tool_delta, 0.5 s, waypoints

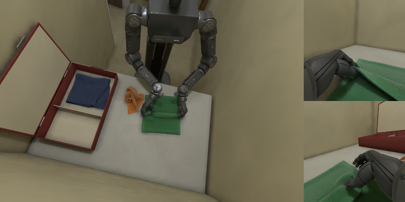R 83 1057 294, 15 59 -79, -92 -21 -33, 49, tips 13 9 104, 17 70 105, 3 70 106, -10 70 102, -23 72 92. L 298 1060 286, -46 64 -61, -61 27 75, 0, tips 10 -36 105, 19 -44 106, 2 -44 106, -10 -38 102, -23 -40 92. Base. Camera 1097, 9 93 35, 99 -10 0

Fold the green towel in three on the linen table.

R501507500500500500499t500500500i500500500m500500500r500500500l500500500 L500500500500500500500t508462477i497522489m502512493r500500500l500500500 B500500500
